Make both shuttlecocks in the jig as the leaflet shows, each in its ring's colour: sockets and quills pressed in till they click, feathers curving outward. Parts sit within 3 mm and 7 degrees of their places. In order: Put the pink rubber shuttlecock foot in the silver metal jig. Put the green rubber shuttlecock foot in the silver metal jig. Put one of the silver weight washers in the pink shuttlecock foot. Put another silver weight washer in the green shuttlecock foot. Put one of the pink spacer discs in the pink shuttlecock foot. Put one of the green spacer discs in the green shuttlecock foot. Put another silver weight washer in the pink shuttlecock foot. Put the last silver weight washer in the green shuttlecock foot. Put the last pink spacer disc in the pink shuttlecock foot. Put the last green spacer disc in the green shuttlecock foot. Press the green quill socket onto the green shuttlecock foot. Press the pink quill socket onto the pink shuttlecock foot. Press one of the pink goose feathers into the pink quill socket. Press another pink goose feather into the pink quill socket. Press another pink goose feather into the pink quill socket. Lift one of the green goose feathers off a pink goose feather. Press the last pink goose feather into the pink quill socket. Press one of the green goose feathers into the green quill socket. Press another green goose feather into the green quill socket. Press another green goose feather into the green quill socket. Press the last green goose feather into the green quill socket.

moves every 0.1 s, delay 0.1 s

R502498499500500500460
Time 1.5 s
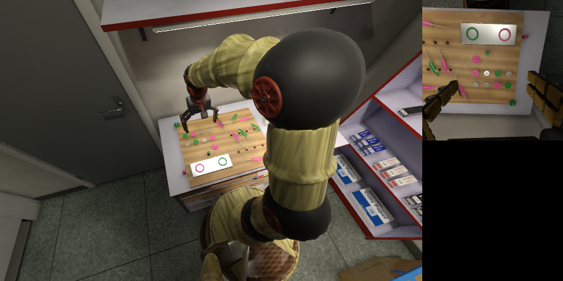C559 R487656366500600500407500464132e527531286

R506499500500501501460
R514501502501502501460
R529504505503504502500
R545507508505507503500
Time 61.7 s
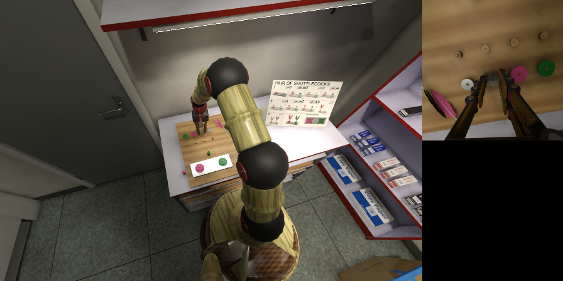C559 R484715399500600500401500488025e510568334

hold
hold
R501498500500500501492
R501495500
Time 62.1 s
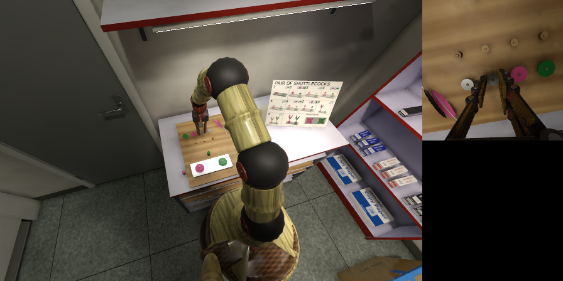C559 R484715399500600500401500488024e510568334

R501492499
R501489499501500500500
R501489496
R501487486
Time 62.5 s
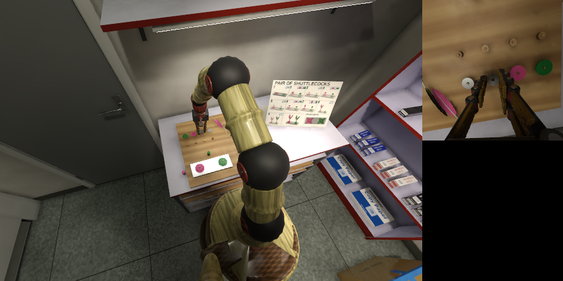C559 R484713399499600500401500488024e511565332

R501486473
R501486458
R501490447
R500492443
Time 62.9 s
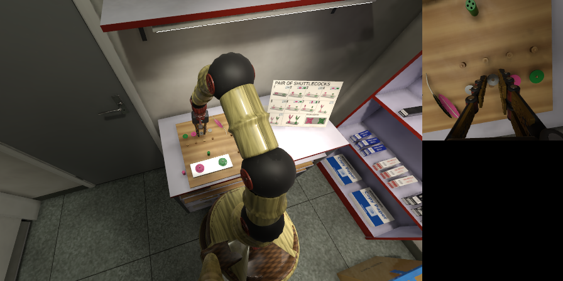C559 R484708386500600501401500488024e512557322

R500493444
R500493447
R501494447
R500493445
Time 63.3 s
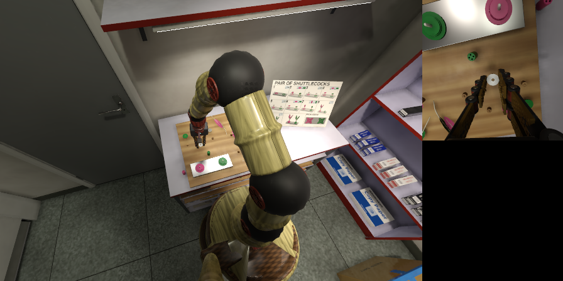C559 R484706365500600501401500488024e513550309

R500493442
R501496446
R501499455
R501503468
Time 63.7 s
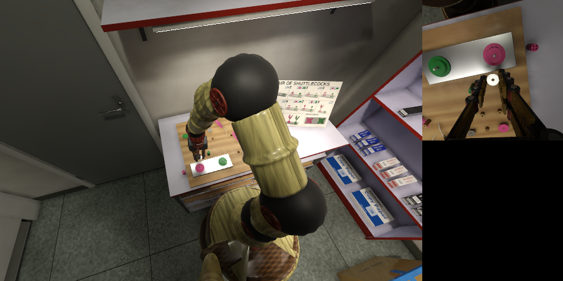C559 R484704343500600501401500488024e514545297

R500506479
R501506490499500500500
R501505496
hold
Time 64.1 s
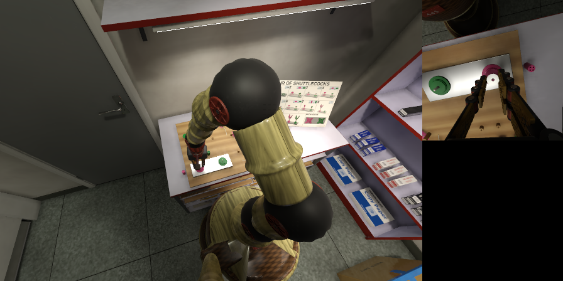C559 R483707336500600500401500488024e513545296

hold
hold
hold
hold
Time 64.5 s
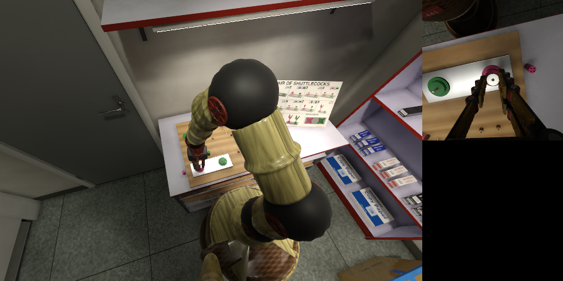C559 R483707335500600500401500488024e513545296

R501500500
R502501500
R502501501
R502500501
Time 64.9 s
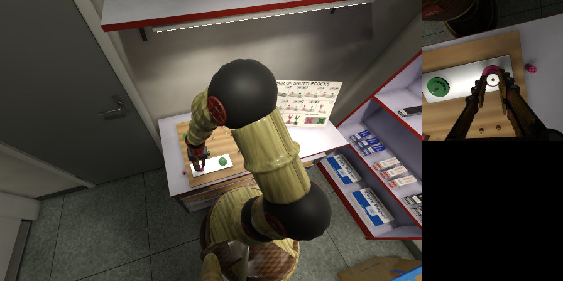C559 R484708336500600500401500488024e512546297

R501500501
R501501500
R501502500
R501503500
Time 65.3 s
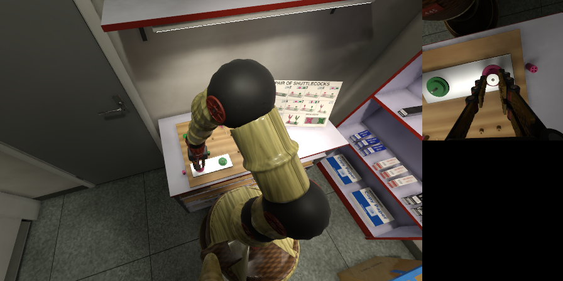C559 R484709336500600500401500488024e512546298

R501503500
R501503499
R501503499
R501503499
